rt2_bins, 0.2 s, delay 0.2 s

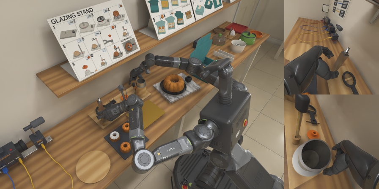R 712 54 68, 0 0 -100, 75 67 0, 56, tips 15 -3 125, 15 94 127, 6 44 74, -10 40 66, -22 39 60. L 606 433 155, 76 -4 -64, -5 -100 1, 56, tips 16 -11 124, 24 -82 125, 6 -84 125, -10 -40 66, -22 -40 59. Base. Camera -46 829 987, 48 -54 -69, -75 -67 0

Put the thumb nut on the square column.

0 128 129 119 128 128 128 122 128 130 128 128 128 128 128 128 128 128 128 128 128 128 128 135 128 121 128 128 128 142 128 126 128 128 131 128 128 131 128 128 128 128 128 128 128 128 128 128
